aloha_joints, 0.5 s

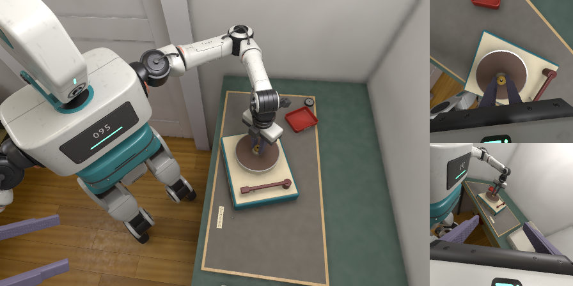R joints 29 58 25 126 -54 92 -40, 326 -210 410, 25 85 -46, 92 -7 38, 128. L joints 60 78 -57 116 -93 96 125, 379 380 134, 0 0 -100, 100 -2 0, 24. Torso joints 368. Base. Camera 642 -14 963, -40 31 -86, 68 73 -6
[1.054, 1.359, -0.995, 2.021, -1.630, 1.677, 2.175, 0.18, 0.504, 1.019, 0.429, 2.194, -0.950, 1.613, -0.704, 1.00, 0.368, 0.000, 0.000, 0.000]

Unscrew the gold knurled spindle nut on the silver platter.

[1.039, 1.359, -0.964, 2.029, -1.635, 1.692, 2.932, 0.00, 0.501, 1.017, 0.434, 2.196, -0.949, 1.615, -0.704, 1.00, 0.368, 0.000, 0.000, 0.000]
